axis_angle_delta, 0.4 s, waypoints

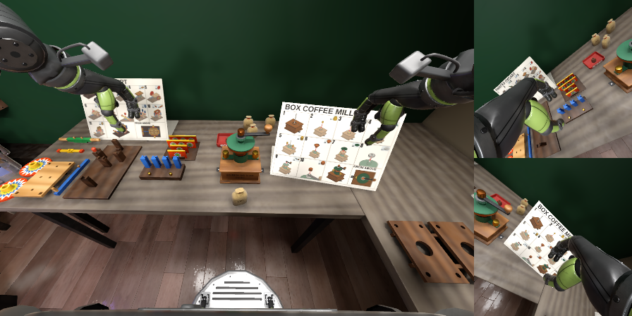R 407 -305 321, 0 0 -100, 100 -3 0, 34, tips 14 22 124, 24 71 125, 6 71 125, -10 41 66, -22 39 59. L 459 292 322, 0 0 -100, -100 2 0, 48, tips 15 -15 124, 24 -78 125, 7 -78 125, -10 -40 66, -21 -39 60. Base. Head 0 47. Camera 101 0 557, 69 0 -73, 0 -100 0

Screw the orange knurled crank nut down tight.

done
